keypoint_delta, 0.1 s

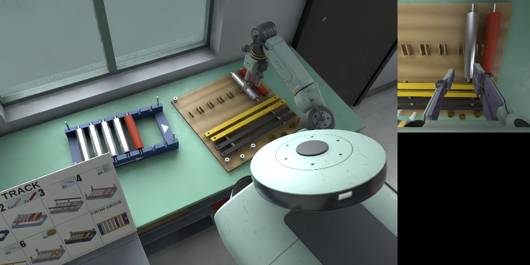R 266 986 961, -1 100 -1, 83 1 56, 39. Base. Camera 1083, 4 81 58, 100 -5 0

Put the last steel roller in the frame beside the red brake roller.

R512519508502501502502500502 B500500500
